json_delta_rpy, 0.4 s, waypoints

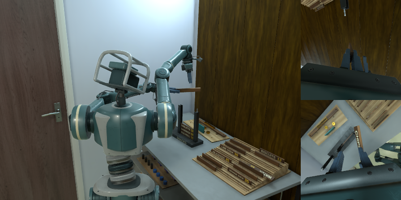R 514 -416 464, -4 -14 -99, -100 6 3, 43. L 485 -333 402, 2 -99 -15, 95 -3 31, 7. Base. Camera -1221 -121 918, 95 -2 -32, -2 -100 -1

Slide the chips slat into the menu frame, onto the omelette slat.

{"right": {"position": {"x": 27.7, "y": 5.7, "z": 5.2}, "rotation": {"roll": -1.8, "pitch": -1.8, "yaw": 4.6}}, "left": {"position": {"x": 4.2, "y": -5.7, "z": 7.0}, "rotation": {"roll": 3.8, "pitch": 17.7, "yaw": 4.3}, "grip": 0.00}, "base": {"forward": 0.1, "left": -0.2, "turn_left": 0.0}}
